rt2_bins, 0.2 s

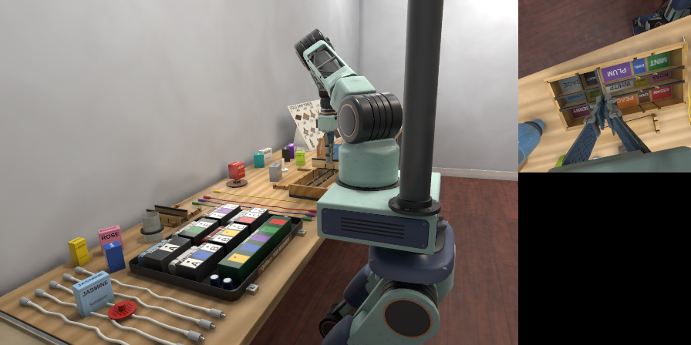R 291 -567 870, 0 -1 -100, 7 100 -1, 3. Base. Camera -122 798 1235, 46 -84 -28, -88 -46 -7

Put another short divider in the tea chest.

0 127 128 119 130 126 126 255 128 128 128
